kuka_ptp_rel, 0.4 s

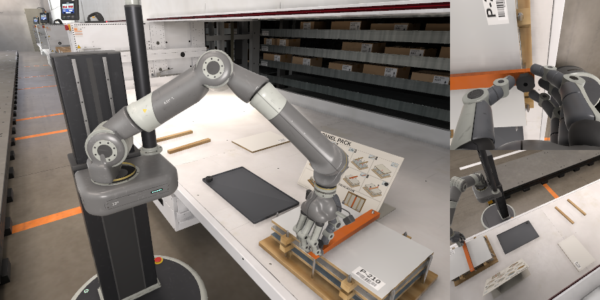R joints -63 53 -24 82 9 60 111, 492 473 719, 0 0 -100, -8 -100 0, 47, tips 0 -32 176, 30 18 176, 0 38 178, -30 20 176. Torso joints 623. Base. Camera 958 -152 1342, -78 49 -39, 54 84 -1

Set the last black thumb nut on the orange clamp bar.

PTP_REL {A1 -1.22, A2 -4.17, A3 0.52, A4 2.20, A5 -3.03, A6 1.67, A7 -4.34}
GRIP(50.9)
SET_thumb({thumb_x 0.0, thumb_y 0.1, thumb_z 0.5})
SET_index({index_x 0.0, index_y 6.0, index_z 1.0})
SET_middle({middle_x 0.0, middle_y -5.1, middle_z 0.2})
SET_ring({ring_x 0.0, ring_y 5.9, ring_z 1.2})
